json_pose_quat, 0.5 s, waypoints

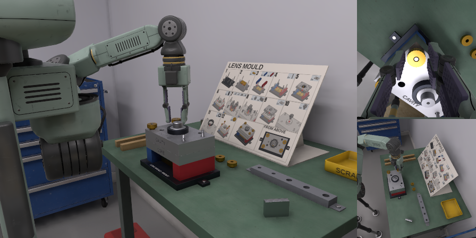R 558 94 984, 0 0 -100, 68 -73 0, 34. Base. Camera 76 -605 1188, 56 79 -24, 81 -58 -4
{"arm": {"position": [0.558, 0.094, 0.984], "rotation": [0.001, -0.930, -0.368, 0.001], "gripper": 0.034}, "base": [0.000, 0.000, 0.000]}

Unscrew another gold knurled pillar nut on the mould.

{"arm": {"position": [0.557, 0.094, 0.983], "rotation": [0.001, -0.973, 0.229, 0.000]}}
